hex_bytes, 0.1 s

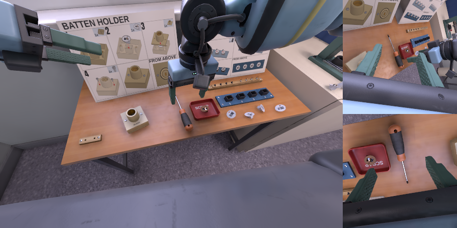R 52 282 248, 1 100 -1, -96 1 -28, 88. L -182 145 249, 64 56 53, 76 -56 -33, 62. Camera 426, 0 84 54, 100 0 0

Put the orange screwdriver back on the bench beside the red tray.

done
